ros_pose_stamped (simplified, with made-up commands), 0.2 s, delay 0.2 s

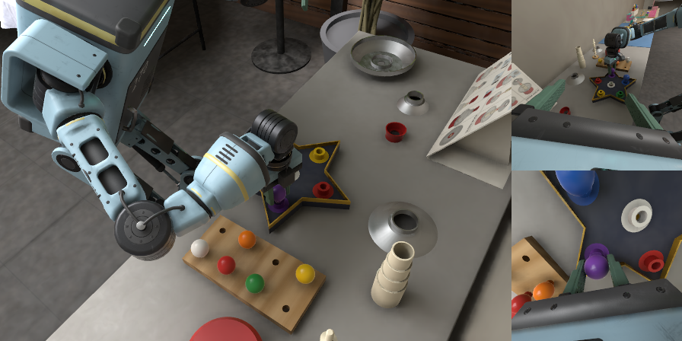R 478 -225 62, 0 0 -100, 65 76 0, 38. L 541 197 329, 8 -93 -35, -95 4 -32, 110. Base. Camera 603 -795 838, -19 62 -76, 98 20 -8
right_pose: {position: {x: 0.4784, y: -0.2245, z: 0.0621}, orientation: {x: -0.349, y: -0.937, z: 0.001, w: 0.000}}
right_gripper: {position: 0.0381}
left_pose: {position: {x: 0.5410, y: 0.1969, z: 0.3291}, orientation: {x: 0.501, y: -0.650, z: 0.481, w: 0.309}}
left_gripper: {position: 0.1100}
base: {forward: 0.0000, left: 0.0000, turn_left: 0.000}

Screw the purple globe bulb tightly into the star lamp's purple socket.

right_pose: {position: {x: 0.4784, y: -0.2245, z: 0.0619}, orientation: {x: -0.598, y: -0.801, z: 0.001, w: 0.000}}
right_gripper: {position: 0.0322}
left_pose: {position: {x: 0.5409, y: 0.1970, z: 0.3290}, orientation: {x: 0.501, y: -0.650, z: 0.481, w: 0.309}}
base: {forward: 0.0001, left: 0.0000, turn_left: 0.000}
